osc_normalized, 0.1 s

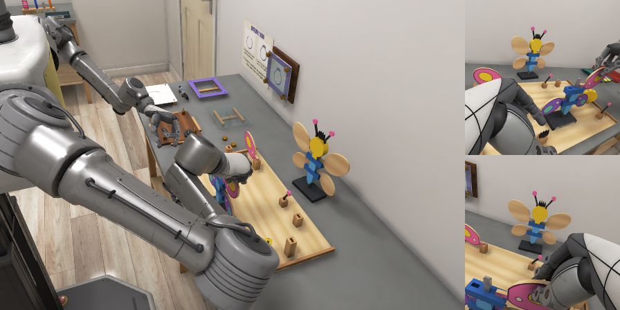R 518 -85 225, 10 34 -94, 99 -6 8, 1, tips 17 42 135, 26 59 136, 6 59 135, -11 47 60. L 402 206 180, -17 -75 -64, -98 22 0, 20, tips 14 -25 134, 16 -76 136, 7 -47 80, -11 -43 72. Base. Camera 192 -793 901, 33 72 -60, 92 -38 4

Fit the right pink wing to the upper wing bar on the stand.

[-0.001, -0.001, -0.002, 0.000, 0.000, 0.000, 1.00, 0.000, 0.000, 0.000, 0.000, 0.000, 0.000, 0.000, 0.000, 0.000, 0.000, 0.000, 0.000, 0.000, 0.000, 0.000, 0.000, 0.000, 0.000, 0.62, 0.000, 0.000, 0.000, 0.000, 0.000, 0.000, 0.000, 0.000, 0.000, 0.000, 0.000, 0.000, 0.000, 0.000, 0.000]
